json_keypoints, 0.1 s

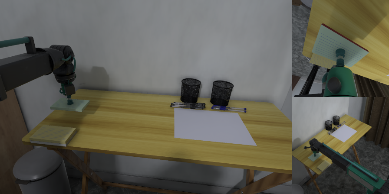R 575 -577 70, 0 0 -100, 0 -100 0, 0. Camera -110 -420 424, 70 -55 -45, -61 -79 2
{"arm": {"points": [575.7, -576.7, 189.8, 575.5, -566.5, 69.8, 575.5, -586.5, 69.8]}}

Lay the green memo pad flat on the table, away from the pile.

{"arm": {"points": [613.5, -616.6, 189.6, 613.5, -606.6, 69.6, 613.5, -626.6, 69.6]}}
